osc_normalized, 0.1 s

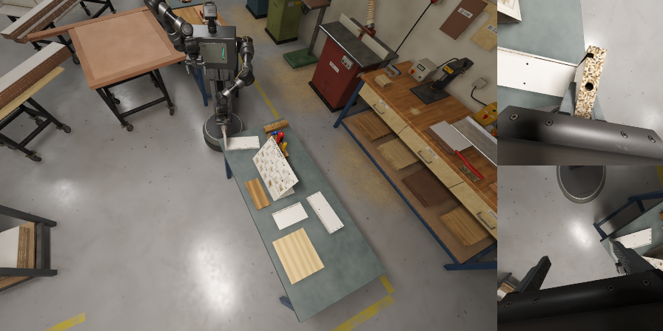R 374 -101 540, 0 0 -100, 0 100 0, 110. L 657 93 206, 33 3 -94, 9 -100 -1, 16. Base. Camera 1715 241 1575, -48 3 -88, 0 100 4

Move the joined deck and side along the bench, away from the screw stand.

[0.000, 0.000, 0.000, 0.000, 0.000, 0.000, -1.00, 0.002, 0.002, -0.002, -0.015, -0.001, 0.000, 0.37, 0.000, 0.000, 0.000]
